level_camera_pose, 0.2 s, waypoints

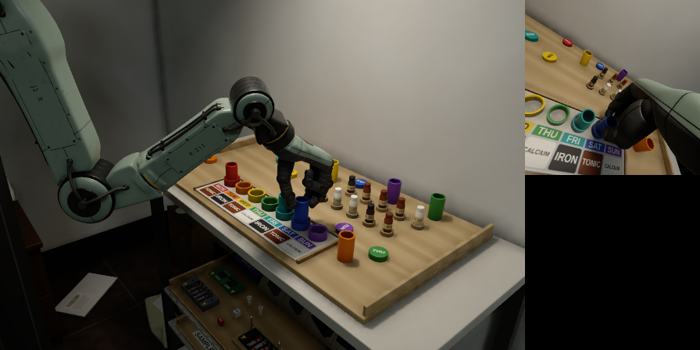R 84 443 822, 0 100 0, 90 0 43, 22, tips 20 34 148, 31 75 150, 8 75 150, -13 51 67. Base. Camera 528, 0 43 91, 100 0 0
R521611456500600500590500543022t500500500i500500500m500500500r500500500 B500500500

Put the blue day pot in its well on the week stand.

R521611456500600500590500543007t500513497i499492498m500494498
